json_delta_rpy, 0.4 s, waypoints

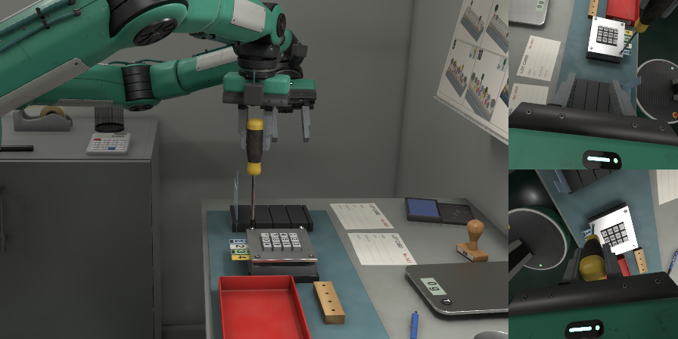R 604 76 222, 0 0 -100, 97 -24 0, 29. L 689 223 196, -1 -70 -71, -100 1 0, 52. Base. Camera 485 -1105 559, 10 95 -31, 100 -9 3

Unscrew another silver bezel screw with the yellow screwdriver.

{"right": {"position": {"x": -0.4, "y": 0.2, "z": -5.0}, "rotation": {"roll": -0.3, "pitch": -0.1, "yaw": 5.7}, "grip": 0.17}, "left": {"position": {"x": -0.1, "y": -0.2, "z": -0.5}, "rotation": {"roll": 0.5, "pitch": -0.1, "yaw": 0.3}}, "base": {"forward": 0.0, "left": 0.1, "turn_left": 0.0}}
